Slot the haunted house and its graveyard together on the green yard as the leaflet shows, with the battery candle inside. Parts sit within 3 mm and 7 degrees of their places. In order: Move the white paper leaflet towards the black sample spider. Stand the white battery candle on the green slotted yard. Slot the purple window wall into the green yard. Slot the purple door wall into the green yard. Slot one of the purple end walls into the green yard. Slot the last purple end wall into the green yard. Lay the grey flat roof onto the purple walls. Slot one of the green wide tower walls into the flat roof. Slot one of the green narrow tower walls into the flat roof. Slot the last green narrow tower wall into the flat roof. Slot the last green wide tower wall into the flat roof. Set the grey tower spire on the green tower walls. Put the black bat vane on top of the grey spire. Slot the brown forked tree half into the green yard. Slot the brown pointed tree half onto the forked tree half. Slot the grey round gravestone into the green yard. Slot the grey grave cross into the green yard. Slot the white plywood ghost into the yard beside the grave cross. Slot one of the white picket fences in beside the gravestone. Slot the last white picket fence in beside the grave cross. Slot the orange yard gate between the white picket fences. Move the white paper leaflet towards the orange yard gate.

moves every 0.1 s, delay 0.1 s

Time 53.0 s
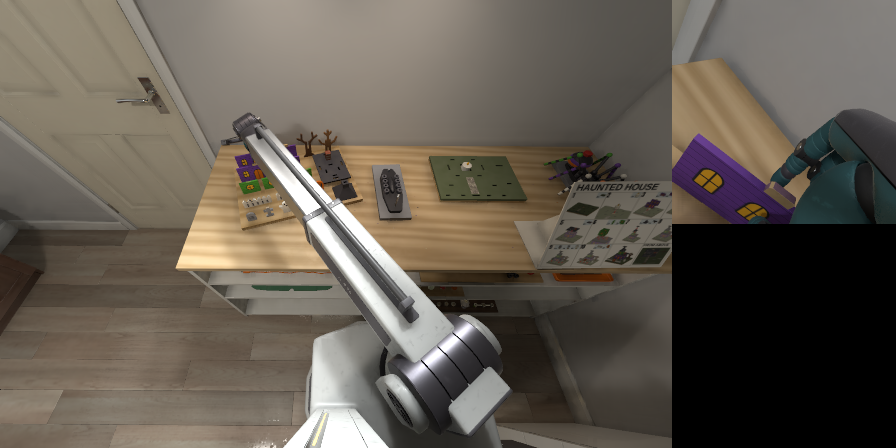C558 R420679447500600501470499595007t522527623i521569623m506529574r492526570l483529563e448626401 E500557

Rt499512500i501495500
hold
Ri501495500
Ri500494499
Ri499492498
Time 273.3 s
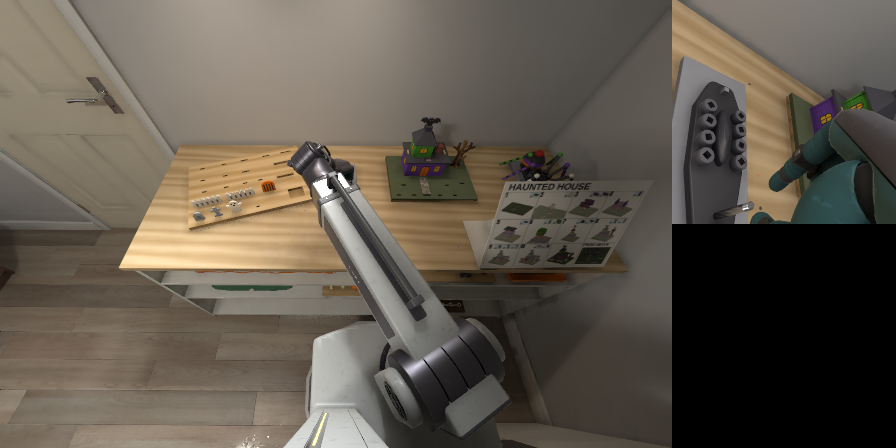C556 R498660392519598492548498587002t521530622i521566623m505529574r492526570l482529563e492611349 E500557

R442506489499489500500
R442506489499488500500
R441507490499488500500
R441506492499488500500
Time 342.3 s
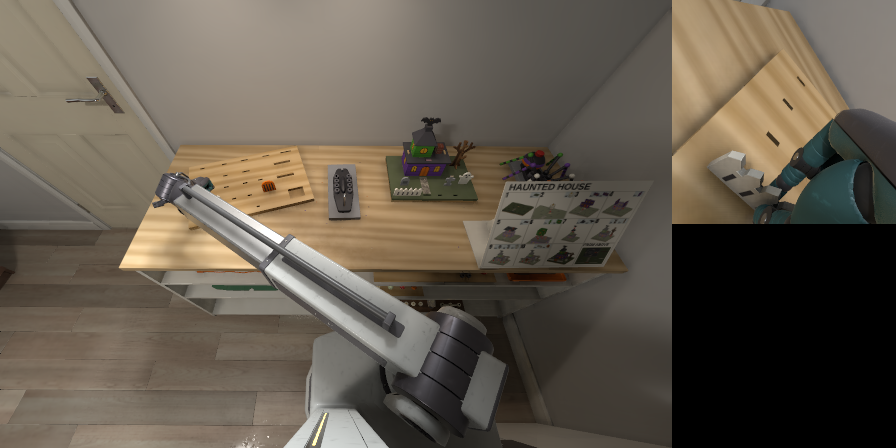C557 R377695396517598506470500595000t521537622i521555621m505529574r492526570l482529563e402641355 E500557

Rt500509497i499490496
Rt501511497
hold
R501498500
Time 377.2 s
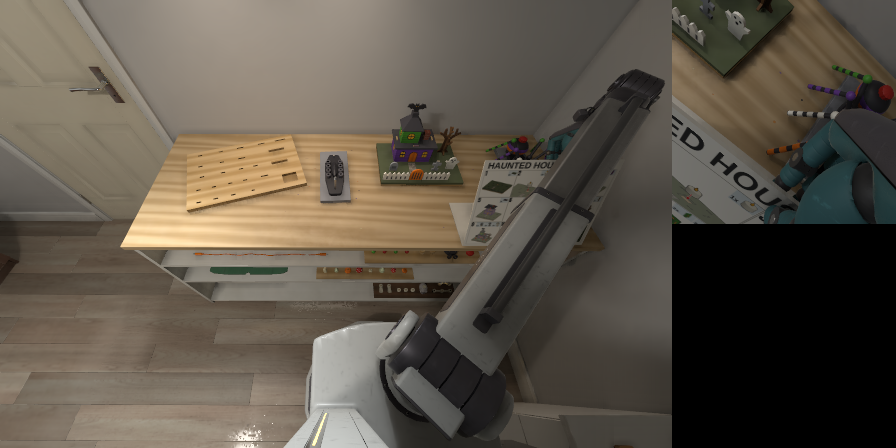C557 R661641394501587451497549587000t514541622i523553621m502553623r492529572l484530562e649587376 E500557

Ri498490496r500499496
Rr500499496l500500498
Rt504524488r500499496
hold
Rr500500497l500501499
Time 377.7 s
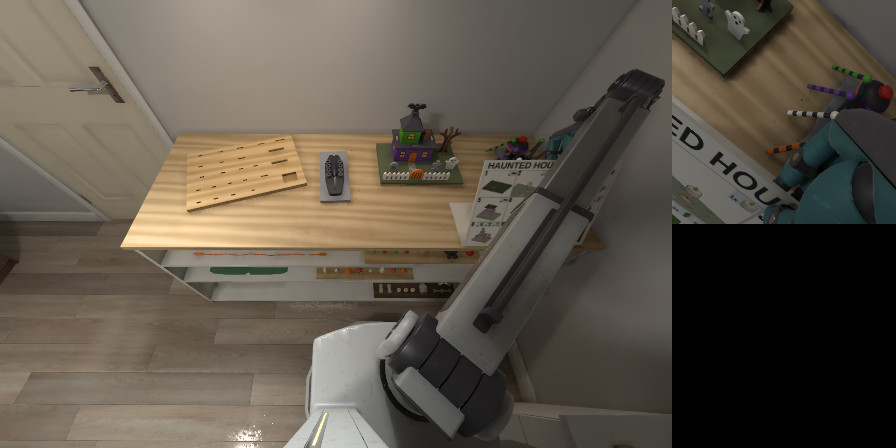C557 R661641394501587451497549587000t514541622i522553621m503553623r492528566l483531557e649587376 E500557

hold
hold
Rt503524488r500501497
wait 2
R499498497501500500500
R499496493503500500500
R500494489505500500500
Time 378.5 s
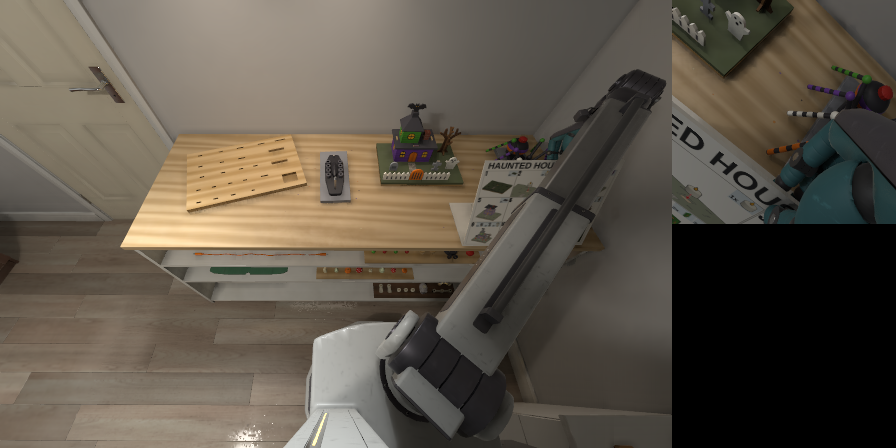C557 R661640393501588453497547588000t514541622i522554621m503553623r492529564l483531556e649587374 E500557

R500493486506501500500
R500492483507501500500
R500491481507500500500
R499491479508500500500
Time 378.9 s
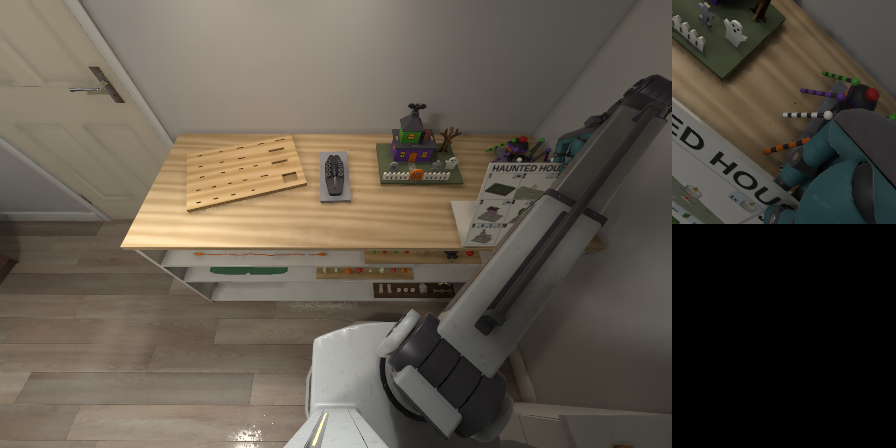C557 R661637386501592461497539592000t514541622i522554621m503553623r492529564l483531556e648585363 E500557

R500491478509500500500
R500492479509500500500t503524489i498489496m502485492
R500492479508500500500
R500493481507500500500
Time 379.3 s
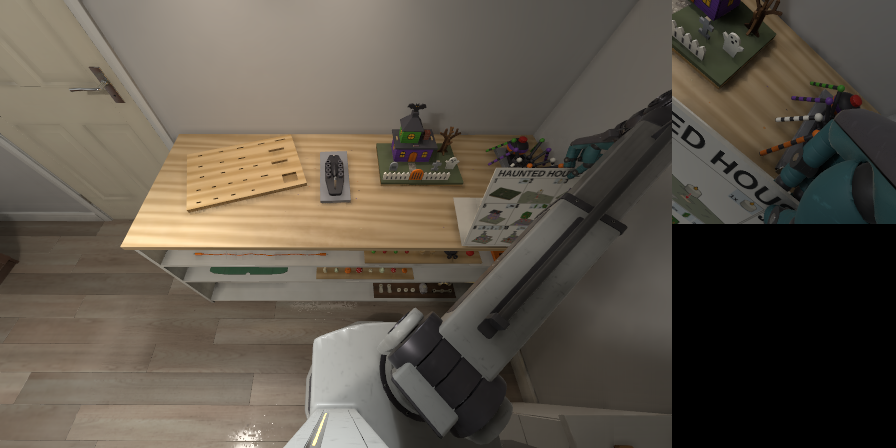C557 R661634378501596474497526596000t514541622i522554621m504553623r492529564l483531556e647584348 E500557

R500493484506500500500
R500490491504500500500
R499486496
R499484500
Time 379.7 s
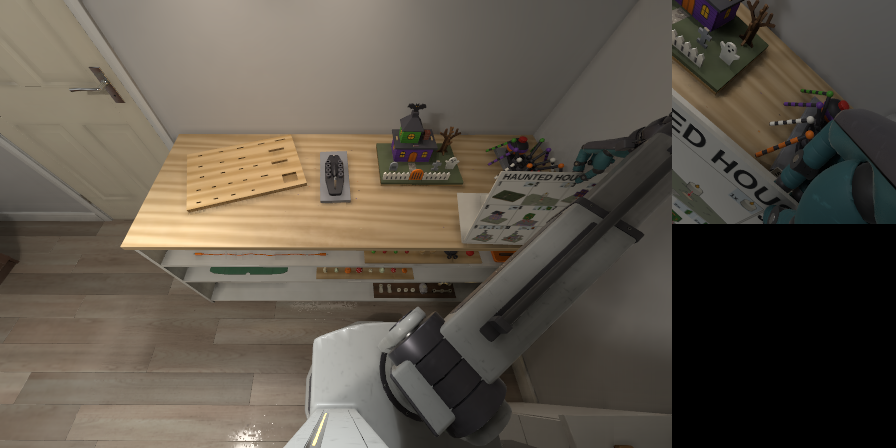C557 R662630373501598480497520598000t514541622i522554621m504552623r492529564l483531556e647581341 E500557

R499485501t502524488m501486492
R500488502
R499490502
R499494501
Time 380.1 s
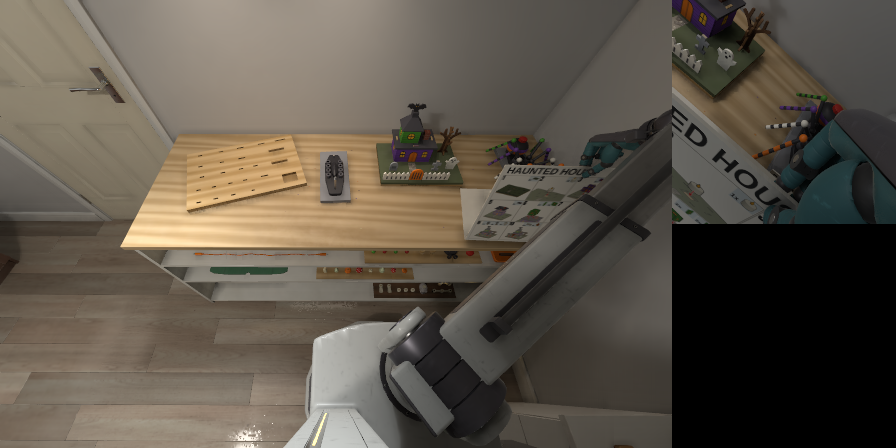C557 R662625373501598480497520598000t514541622i522554621m503552623r492529564l483531556e647577341 E500557

hold
hold
hold
R495499501
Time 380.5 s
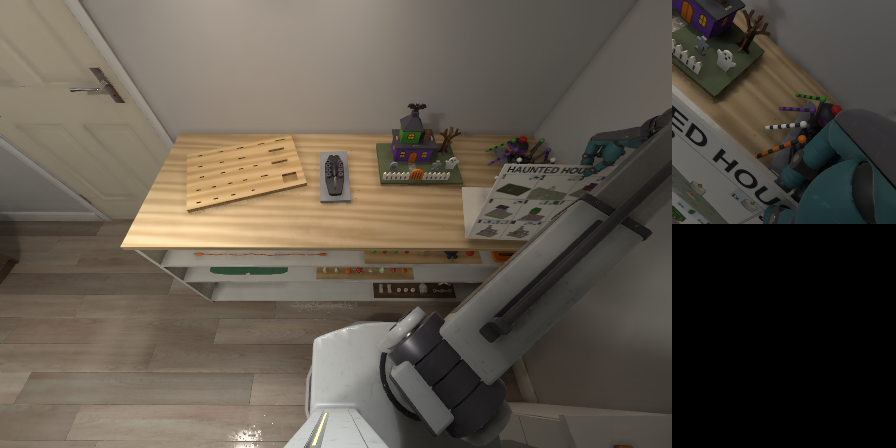C557 R662625373501598480497520598000t514541622i522554621m503552623r492529564l483531556e647577341 E500557

R491499501t501524488m502486492
R486499502
R483499502
R479499501
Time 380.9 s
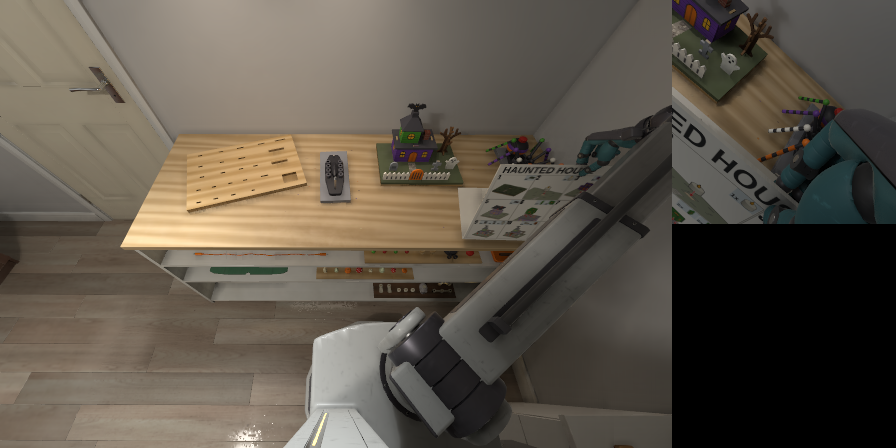C557 R657625373501598480497520598000t514541622i522553621m505552623r492529564l483531556e642577341 E500557

R478499501500501501500m500487493
R476499501
R476499502
R476499501
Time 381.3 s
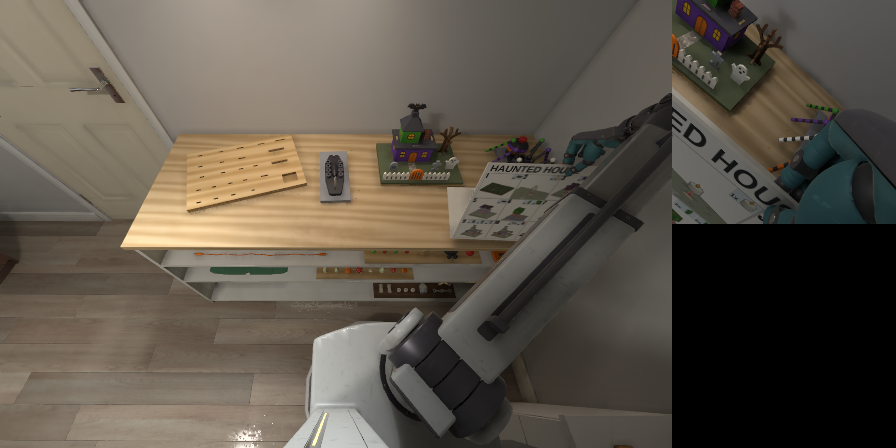C557 R647625373500598480498520598000t514541622i522553621m505553623r492529564l483531556e634577340 E500557

R477499501500501500500
R476499502
R477499502
R476499501
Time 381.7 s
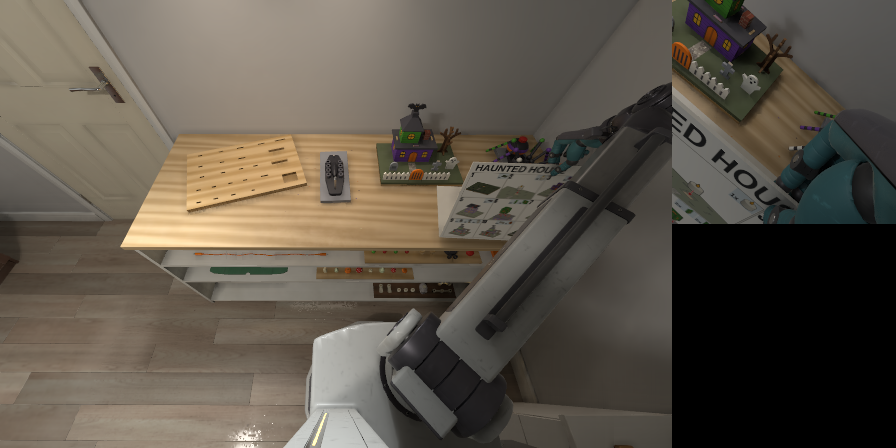C557 R637625373500598480499520598000t514541622i522554621m505553623r492529564l483531556e625577340 E500557

R476500501
R476500501
R476499502
R477499502500501500500
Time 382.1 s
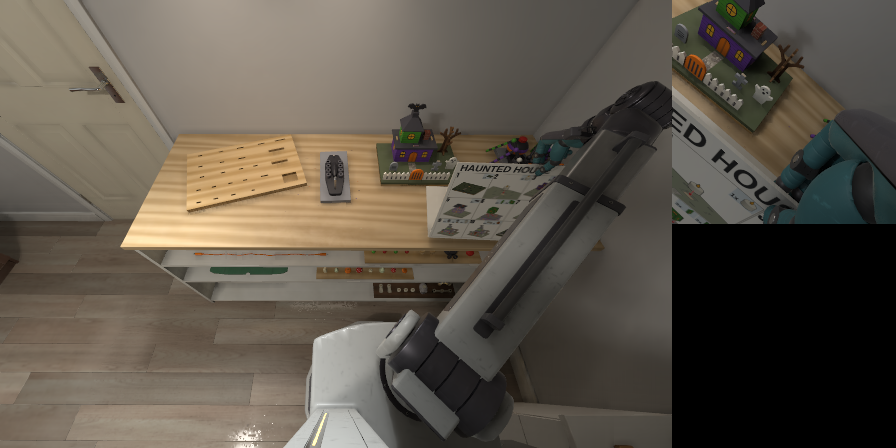C557 R628625373500598480499520598000t514541622i522553621m505553623r492529564l483531556e616578339 E500557

R477499502
R477499502
R477499502t500524488i499489496
R477499503
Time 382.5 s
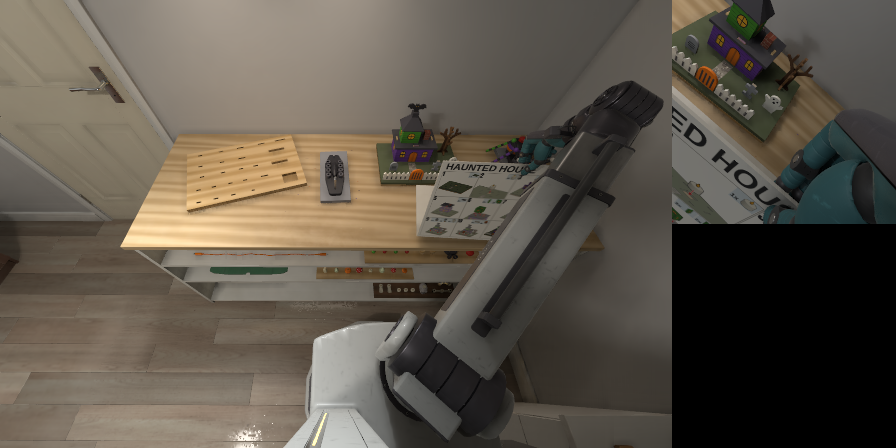C557 R618625374500598480500520598000t514541622i522553621m505553623r492529564l483531556e607578338 E500557

R478500504
R479500505
R480499505
R481499506
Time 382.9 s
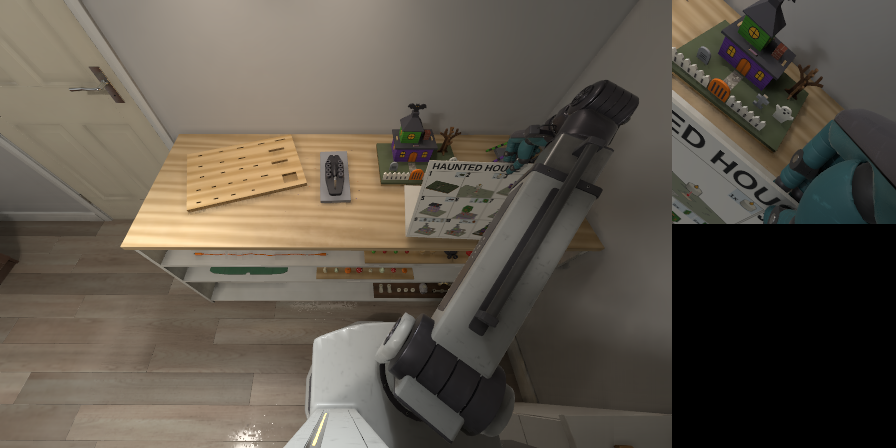C557 R609625375500598480500520598000t514541622i522553621m505553623r492529564l483531556e600579339 E500557

R481499506
R481499507500501501500
R482499507
R483500507
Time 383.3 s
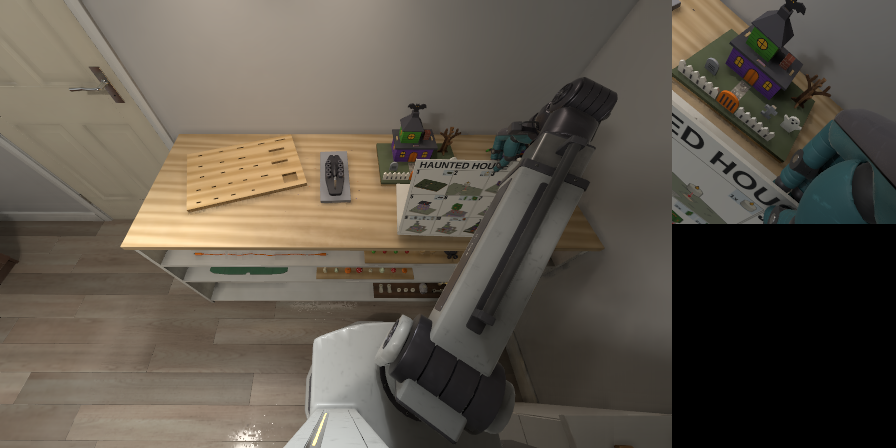C557 R601625377500598480501520598000t514541622i522553621m505553623r492529564l483531556e593579341 E500557

R483500507
R483499507
R484500507
R488503505
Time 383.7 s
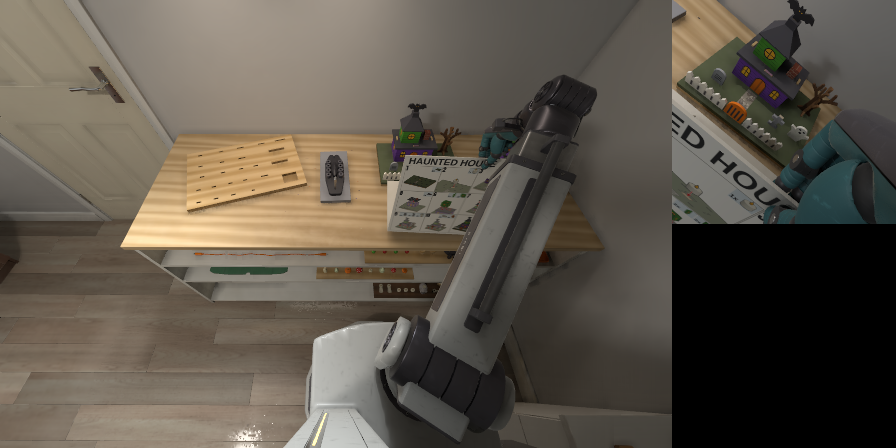C557 R594625380500598480501520598000t514541622i522553621m505553623r492529564l483531556e587579342 E500557

R492506503
R496507502
R499506502
R501506501
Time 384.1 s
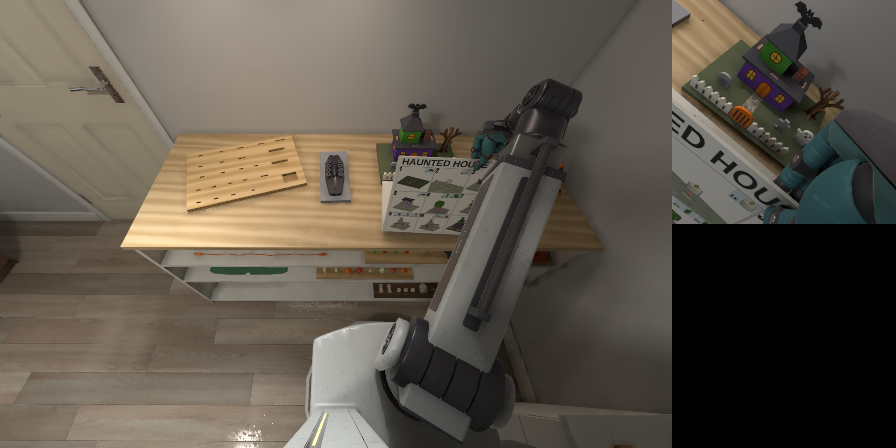C557 R592628380500598480501520598000t514541622i522553621m505553623r492529564l483531556e586581343 E500557

R501507501
R500507501
R500506501
R500506501
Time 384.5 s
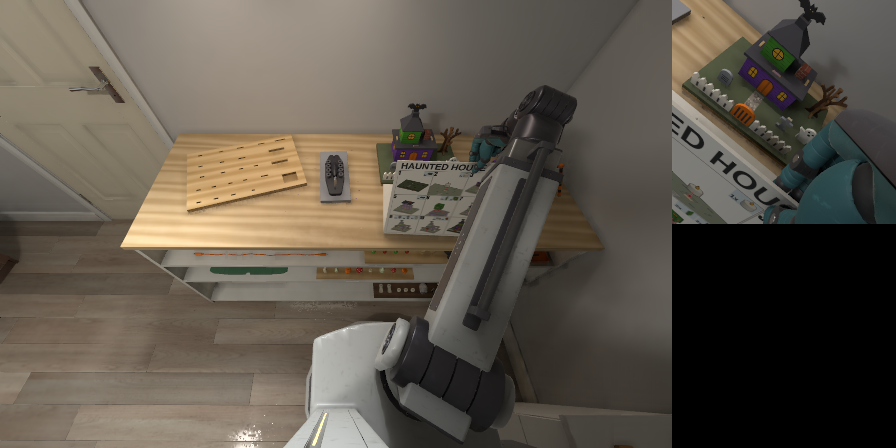C557 R592631380500598480501520598000t514541622i522553621m505553623r492529564l483531556e586584342 E500557

R500506501
R500505503499500500500
R500505507498500500500
R500504511496500500500
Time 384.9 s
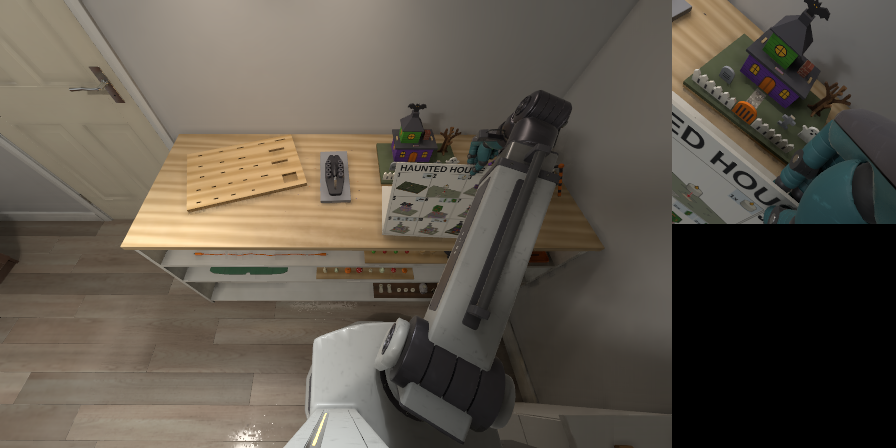C557 R592633381500598479501521598000t514541622i522553621m505553623r492529564l483531556e586585344 E500557

R500504514495500500500
R500505517493500500500
R500506520492500500500
R500507520492500500500
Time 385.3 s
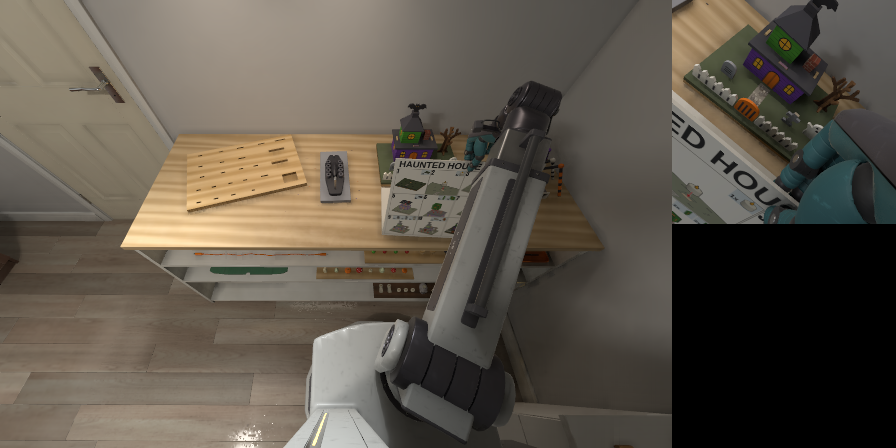C557 R592635388500595469501531595000t514541622i522553621m505553623r492529564l483531556e587585355 E500557

R501507519493500500500
R500507517494499500500
R500507516494500500500
R500507515494500500500
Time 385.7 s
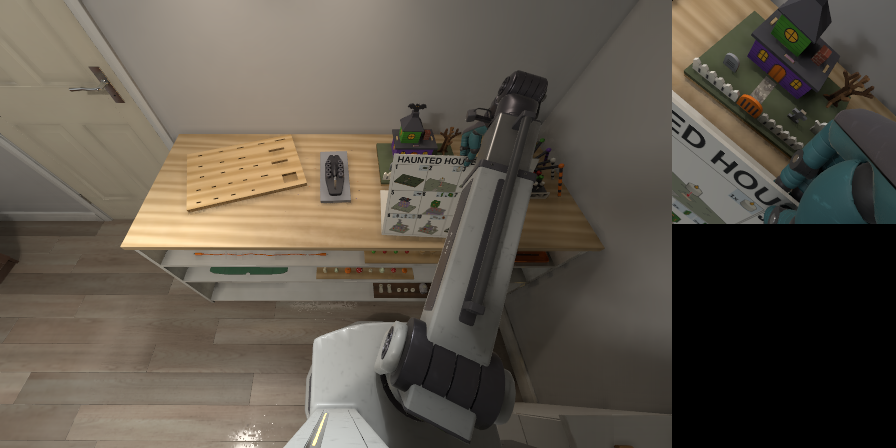C557 R593637394500592460500540592000t514541622i522553621m505553623r492529564l483531556e587586367 E500557

R500507514494500500500
R500506513495500500500
R500506512496500500500
R500505510496500500500
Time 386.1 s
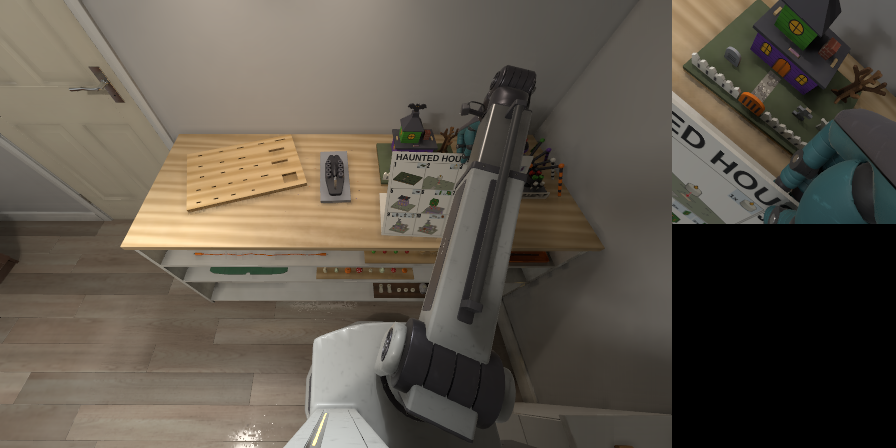C557 R593640399500588453500547588000t514541622i522553621m505553623r492529564l483531556e588588376 E500557

R500503508497500500500
hold
R500500502
hold
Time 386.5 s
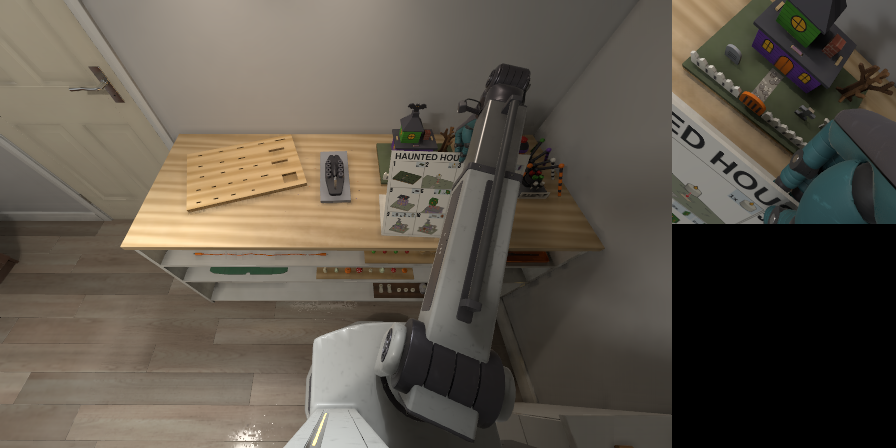C557 R592641401500587451501549587000t514541622i522553621m505553623r492529564l483531556e588588379 E500557

hold
Rt500512495i499495498m500493496r500500499
Rt500501500i500501500m500501500r500500501l500500501
Rt500499500r499500500l499500500
Rr500500499l500500499
Rt500499499i500500501m500500499r500500499l501500500
R500501500m500501499l501500500
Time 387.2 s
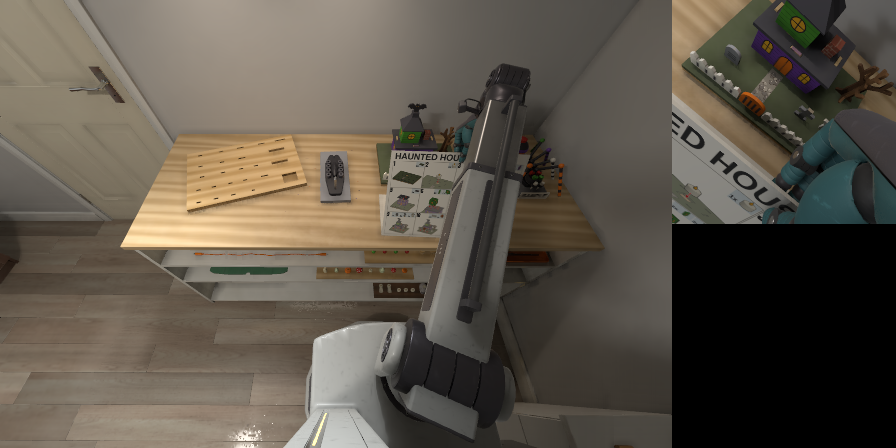C557 R592641401500587451501549587002t514538623i522555621m505555624r492529564l482531556e588588379 E500557

Rt500495499i500504501m499505499r500500501l500500501
Rt500492500i500509502m500509500r500501507l500500506
Rt501490500i501512501m501511500r500501506l500500510
Rt501490500i501513500m502511500l500500506
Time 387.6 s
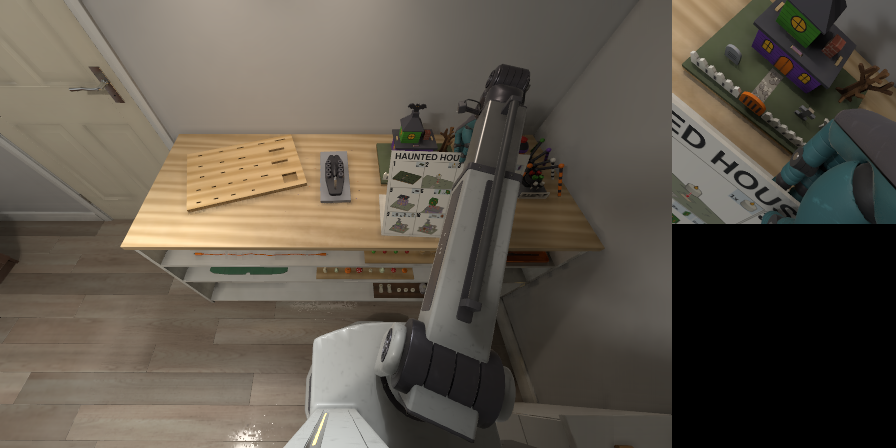C557 R592641401500587451501549587014t514533622i522562623m504562623r492529569l483531560e588588379 E500557

Rt501490500i501512500m501511500r499501503l500500505
Rt501489500i500512499m501511500r499501503l500500505
Rt500489500i500512500m500511500r499501503
Rt500489500i500511500m500511500r500501503l500501502
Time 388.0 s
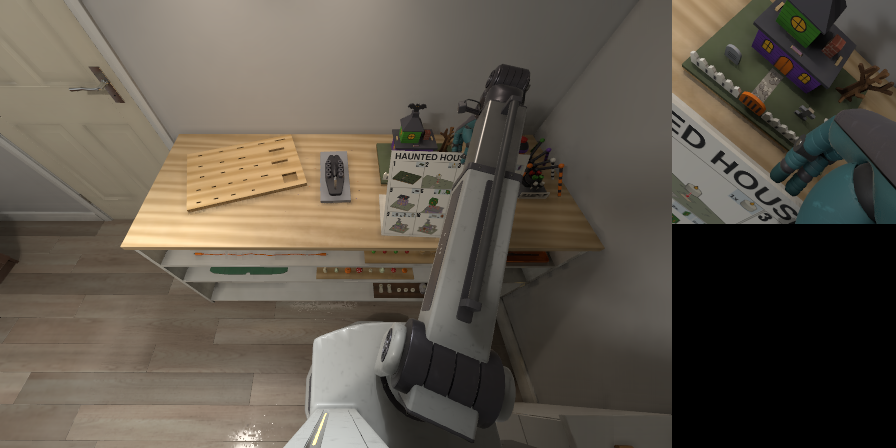C557 R592641401500587451501549587042t515520622i523577623m506576623r491531574l482530567e588588379 E500557

Rt500489500i500511500m500511500r500501503l501501502
Rt500489500i500511499m500511500
Rt500489500i500510498m500511500l500501502
Rt500488500i500510498m500511500
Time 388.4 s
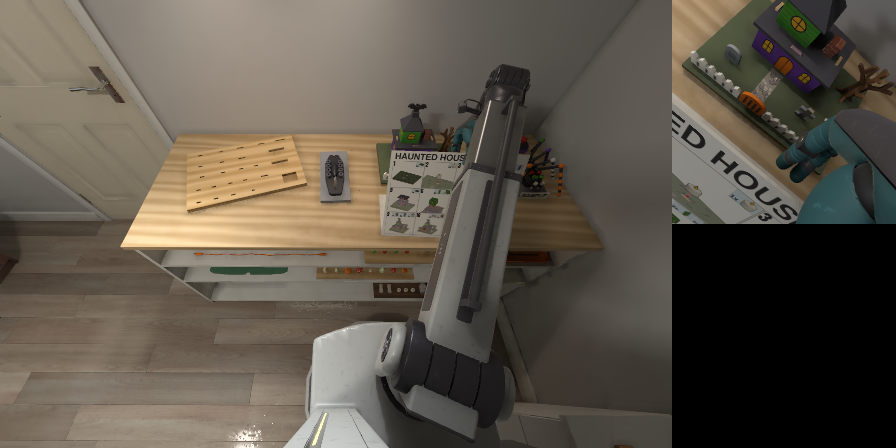C557 R592641401500587451501549587070t515506622i523592622m506590623r491532578l482531569e588588379 E500557

Rt500488500i500510497m500511500
Rt500489500m500510500l500501501
hold
hold
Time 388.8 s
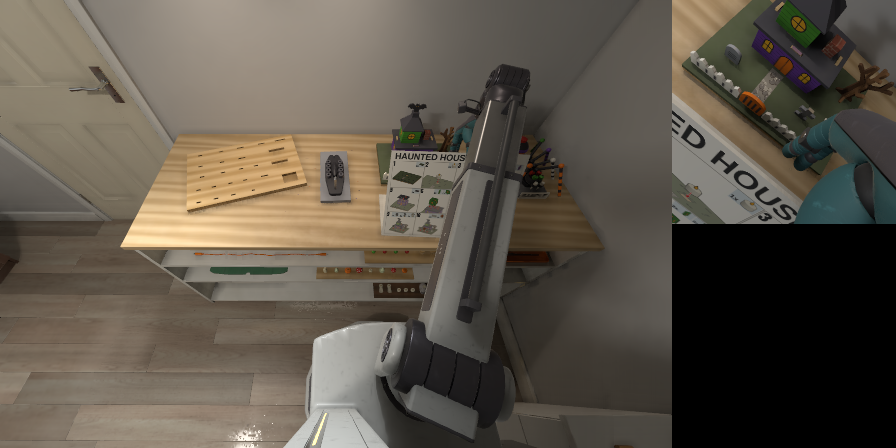C557 R592641401500587451501549587093t515492622i523603619m506603623r491532578l482532570e588588379 E500557

hold
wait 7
R500495503
R501487508
R499479512
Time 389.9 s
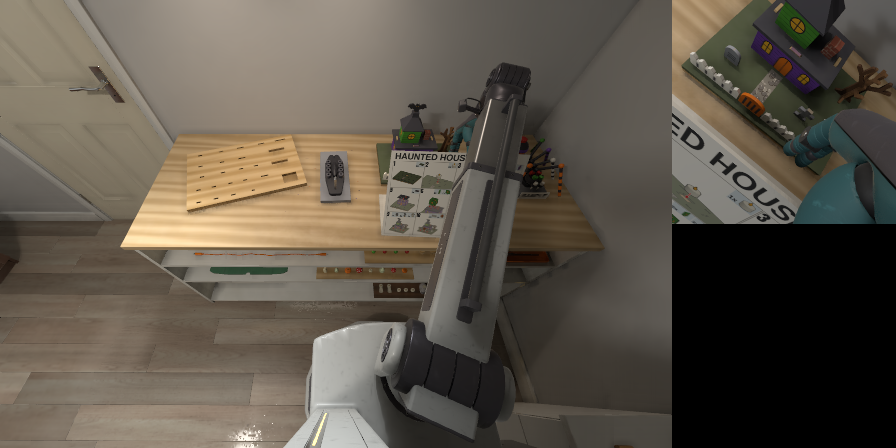C557 R593638403500587451501549587093t515490622i523603619m506605623r491532578l481532570e588586380 E500557

R495475514
R482476512502500500500
R465481507504500500500
R451485501506500500500
